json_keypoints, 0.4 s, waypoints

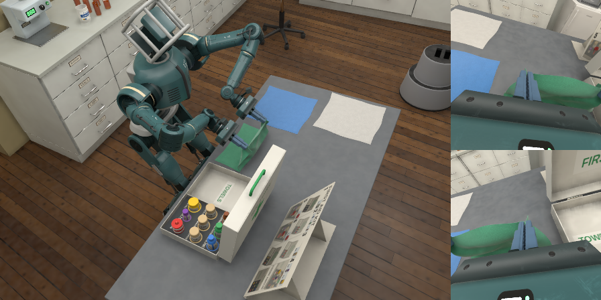R 488 -90 125, 88 -2 -47, -3 -100 -2, 2. L 494 92 127, 89 -2 -46, -2 -100 0, 2. Base. Camera 1033 -1070 1343, -37 56 -74, 88 48 -8
{"right": {"points": [382.2, -87.6, 180.5, 488.7, -79.0, 124.8, 488.0, -101.2, 124.4]}, "left": {"points": [387.5, 94.2, 181.6, 494.2, 81.2, 126.9, 494.5, 103.4, 126.9]}, "base": [0.0, 0.0, 0.000]}

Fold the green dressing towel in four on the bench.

{"right": {"points": [353.9, -87.1, 155.8, 461.5, -79.4, 102.4, 461.0, -99.4, 102.1]}, "left": {"points": [359.7, 95.3, 157.3, 467.5, 83.3, 105.0, 467.8, 103.3, 105.0]}}
